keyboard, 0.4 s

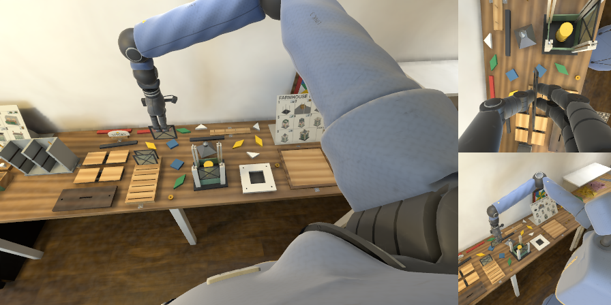R -296 588 644, -6 99 10, 12 11 -99, 0, tips 0 -9 175, 15 12 178, -15 11 178. Base. Camera 902, 0 77 64, 100 0 0

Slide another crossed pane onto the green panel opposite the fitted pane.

> d105 r7 w29 k5 q1 j1
